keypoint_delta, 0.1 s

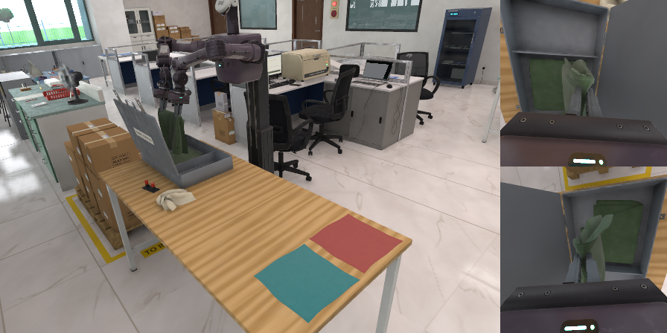R -559 535 1909, -19 97 -16, 74 25 63, 8. L -442 535 1769, -19 97 -17, -74 -25 -62, 8. Base. Camera 1674, -2 44 90, 100 5 0

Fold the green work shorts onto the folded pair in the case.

R484501508502501503496499497 L484501507503500503496498498 B500500500
